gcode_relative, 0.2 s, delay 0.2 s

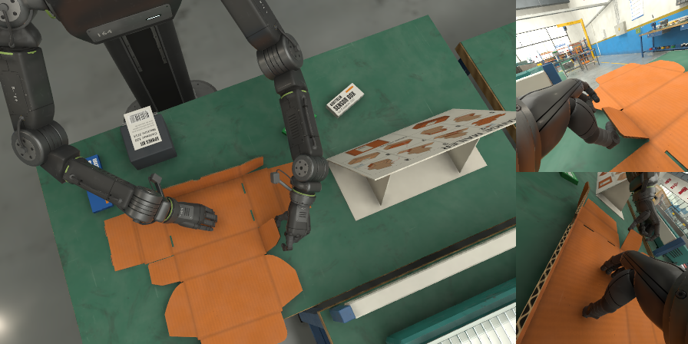R 528 -27 814, 1 0 -100, 41 91 1, 71, tips 13 -2 104, 18 81 105, 4 82 105, -10 81 102, -24 82 89. L 669 156 852, 15 -51 -85, -93 22 -29, 28, tips 18 -11 90, 13 -67 91, 5 -37 62, -8 -34 56, -18 -33 50. Base. Camera 801 37 1927, -28 12 -95, 38 93 0

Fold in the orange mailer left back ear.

T1 G91 G1 X0.0 Y0.0 Z0.0 A0.0 B0.0 C0.0 S80.2
T1 M100 (middle) 0.0 -1.0 0.2
T2 G91 G1 X-2.3 Y-21.5 Z3.2 A3.2 B-3.0 C0.4 S37.3
T2 M100 (thumb) -1.8 3.9 3.2
T2 M100 (index) 0.0 -2.7 4.0
